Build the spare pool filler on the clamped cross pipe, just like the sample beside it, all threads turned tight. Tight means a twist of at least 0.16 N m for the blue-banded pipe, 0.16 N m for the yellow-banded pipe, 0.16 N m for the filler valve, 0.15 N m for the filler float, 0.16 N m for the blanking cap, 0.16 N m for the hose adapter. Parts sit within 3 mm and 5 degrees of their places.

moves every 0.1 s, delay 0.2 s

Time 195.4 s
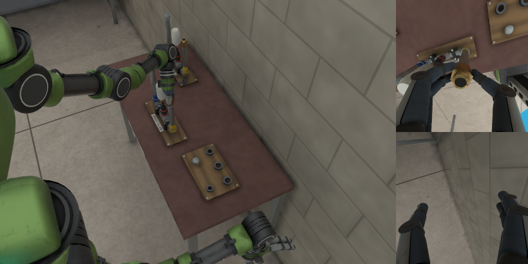C551 R554780351554583514579444524126t500425646i512574647m488574647e460730310 L465783524502600508484508402025t500523644i512482645m488481646e428695466

L497498499500577502500
L498498500501577502500
L498498500501576502500
L498498500501576501500
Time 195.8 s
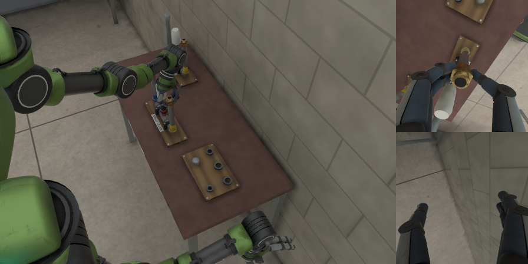C551 R554780351554583514579444524126t500425646i512574647m488574647e460730310 L465783524507600503415508447025t500523644i512481646m488481646e431699461

L499498500501576501500
L499498500501577501500
L499498500501577501500
L499498500501577501500
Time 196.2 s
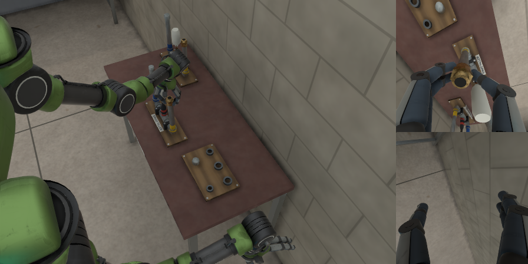C551 R554780351554583514579444524126t500425646i512574647m488574647e460730310 L464783524508600497404508528025t500523644i512481646m488481646e427710450

L499498499501576500500
L500498499501576500500
L500498499502575500500
L500498499502567500500
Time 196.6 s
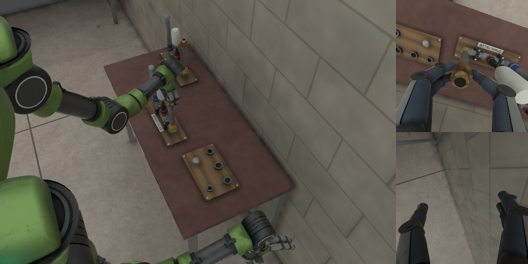C551 R554780351554583514579444524126t500425646i512574647m488574647e460730310 L464783524503600492458509590025t500523644i512481646m488481646e420719441

L500498499502555499500
L500498499502536499500
L499498499501519499500
Lt500477491m500519493
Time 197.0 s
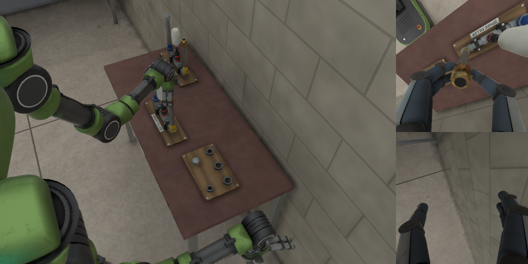C551 R554780351554583514579444524126t500425646i512574647m488574647e460730310 L465783524498600493528508596025t500523644i512481646m488481646e415722438

hold
hold
hold
Lt500488496i500508497m500510497
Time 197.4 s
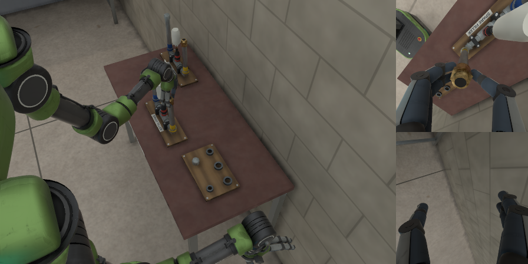C551 R554780351554583514579444524126t500425646i512574647m488574647e460730310 L464783524498600493538507592025t500523644i512481646m488481646e414722437

L500498499500498500500t500499500i500501500m500501500
L500498499500486500500t500501500i500499500m500499500
L499498498500471500500t500503500i500497500m500498500
L499499498500452500500t500503500i500496500m500497500
L499499498500438501500t500506500i500492500m500493500
L499499499501429501500t500506500
